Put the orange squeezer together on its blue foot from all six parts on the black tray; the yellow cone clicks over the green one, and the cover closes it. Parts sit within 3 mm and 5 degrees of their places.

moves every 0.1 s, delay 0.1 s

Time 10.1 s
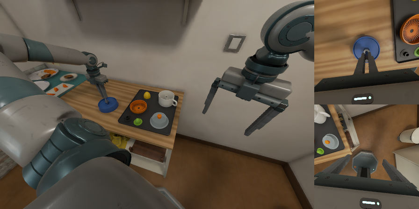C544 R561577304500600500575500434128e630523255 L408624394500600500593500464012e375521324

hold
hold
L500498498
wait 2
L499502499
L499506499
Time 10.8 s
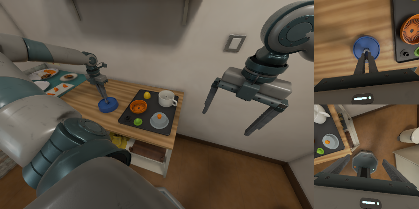C544 R561577304500600500575500434128e630524255 L408624394500600500593500464012e375521324

L499510499
L500512499
L500512499
L500512498
hold
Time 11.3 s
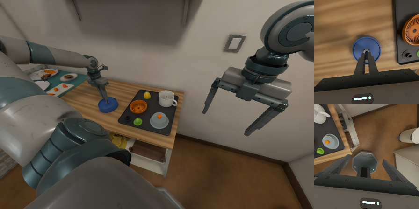C544 R561577304500600500575500434128e630524255 L408629395500600500593500463012e375522325

L500503498
hold
hold
L499499498500500500522
hold
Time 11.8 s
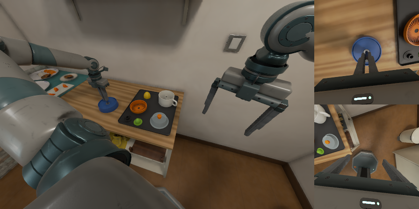C544 R561577304500600500575500434128e630524255 L408630395500600500593500463012e375523325

hold
hold
hold
hold
hold
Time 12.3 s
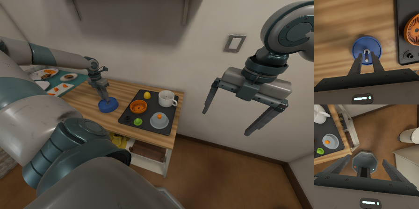C544 R561577304500600500575500434128e630524255 L407630394500600500593500463034e375523325

L500485499
L501469499
L504451499
L509441499
L522441500
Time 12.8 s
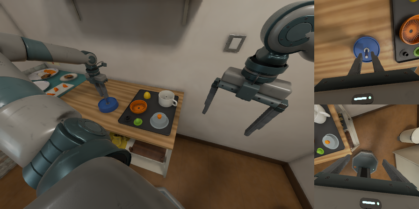C544 R561577304500600500575500434128e630524255 L408620394500600500593500464034e375520323

L536448502
L551461504
L560473505499500500514
L566484505
L566492505
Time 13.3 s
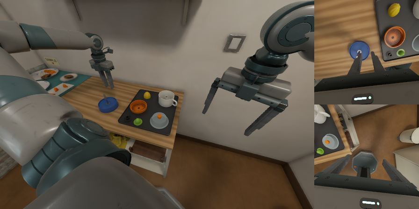C544 R561577304500600500575500434128e630524255 L425602396500600500593500463048e378517326

L558497504
L548500503
L541501502
L538502502
L537503502e523494521
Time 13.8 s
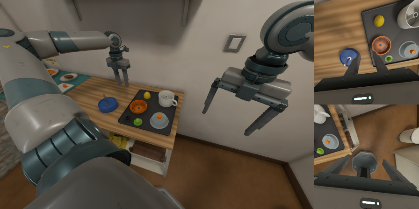C544 R561577304500600500575500434128e629523255 L448602398499600499593500464048e385528340

L538504502
L540504502
L546506503
L554509504
L562512505
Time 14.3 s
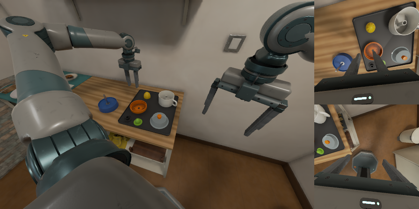C544 R561577304500600500575500434128e629524255 L464604400499600499593501464048e396522348

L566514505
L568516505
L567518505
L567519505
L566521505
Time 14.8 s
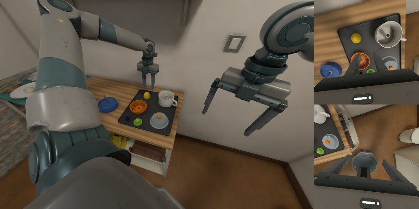C544 R561577304500600500575500434128e629523255 L491611402499600499593501464048e422511359

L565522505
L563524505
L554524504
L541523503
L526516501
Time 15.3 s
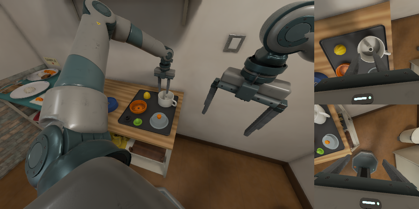C544 R561577303500600500575500434128e629523255 L516621405499600499593500464048e449513367

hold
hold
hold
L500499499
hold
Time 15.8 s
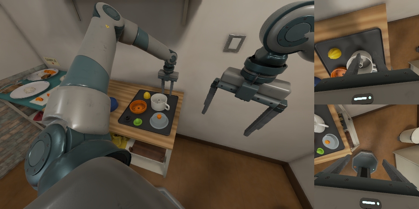C544 R561577303500600500575500434128e629523255 L521625405500600499593500464048e456515368

hold
L490495492
L479491485
L467488476
L461490472
